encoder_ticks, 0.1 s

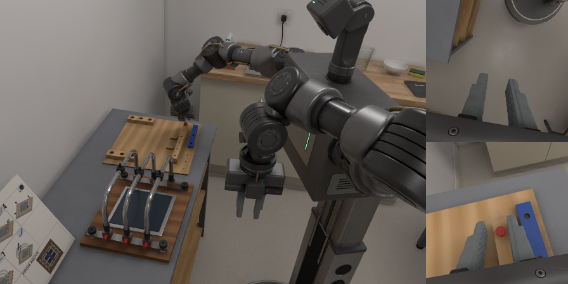R joints 68 63 -112 72 -70 -32 37, 350 -721 87, -21 -61 -76, -95 32 0, 26. L joints 147 46 -115 139 -73 39 77, 350 289 487, 0 0 -100, -97 24 0, 24. Torso joints 923. Base. Camera 561 814 1054, -18 -79 -58, -98 18 7
2820,2765,772,2872,1250,1685,2467,26,3724,2567,738,3626,1222,2488,2920,24,923,0,0,2048

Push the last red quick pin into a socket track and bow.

2811,2758,772,2863,1259,1687,2467,26,3724,2567,738,3626,1222,2488,2919,24,923,0,0,2048
